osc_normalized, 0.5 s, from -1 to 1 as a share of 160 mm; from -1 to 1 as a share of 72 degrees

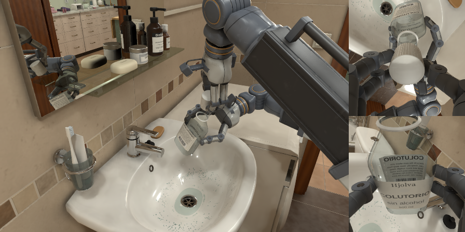R 615 -165 1030, 58 78 -23, 78 -45 43, 63, tips 0 -44 145, 12 37 146, -12 36 146. L 567 -130 1152, 16 -35 -92, 61 -70 37, 26, tips 0 24 144, 12 -22 146, -12 -17 146. Camera 401 440 1420, 37 -80 -48, -90 -43 0

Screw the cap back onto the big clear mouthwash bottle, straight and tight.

[0.000, 0.000, 0.000, 0.000, 0.000, 0.000, 0.23, 0.000, 0.000, 0.000, 0.000, 0.000, 0.000, 0.000, 0.000, 0.000, -0.013, -0.027, -0.026, 0.000, 0.000, 0.000, 0.83, 0.000, 0.000, 0.000, 0.000, 0.000, 0.000, 0.000, 0.000, 0.000]
